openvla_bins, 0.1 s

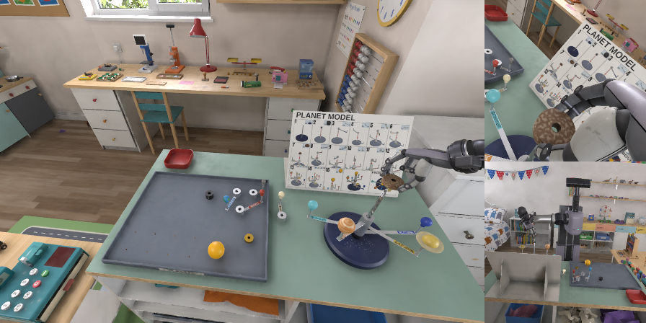R 360 44 508, -37 76 54, -23 -64 74, 37, tips 14 13 104, 20 62 105, 5 62 105, -9 36 48. Base. Head -8 41. Camera 1439, 0 -76 -65

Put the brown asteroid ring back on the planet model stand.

128 131 130 128 128 128 70 128 128 128 128 128 128 128 128 128 128 128 128 128 128 128 128 128
